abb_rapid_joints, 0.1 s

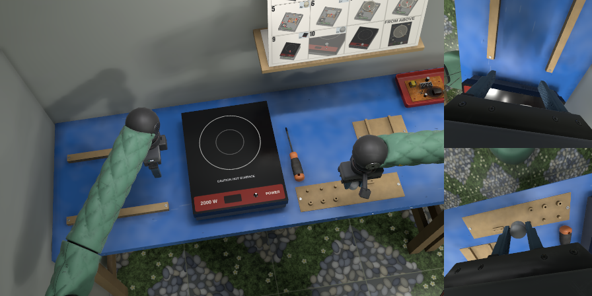R joints 61 49 -84 128 -115 89 -95, 554 -147 99, 0 0 -100, 13 99 0, 31. L joints 52 55 -54 100 69 -95 120, 773 398 152, 0 0 -100, 99 -13 0, 90. Torso joints 767. Base. Camera 105 317 1415, 46 -8 -89, -26 -96 -5
T_ROB_R: MoveAbsJ [61.3,49.3,-84.0,127.9,-115.0,88.6,-94.9], vmax, fine, tool0;
T_ROB_R: g_MoveTo 31.0;
T_ROB_L: MoveAbsJ [51.8,55.2,-54.5,100.0,69.5,-95.5,119.9], vmax, fine, tool0;
T_ROB_L: g_MoveTo 89.9;
Set_torso [767.3];
Set_base [0.0,0.0,0.0];

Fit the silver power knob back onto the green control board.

T_ROB_R: MoveAbsJ [63.1,45.7,-82.9,127.5,-112.8,91.3,-92.5], vmax, fine, tool0;
T_ROB_R: g_MoveTo 0.5;
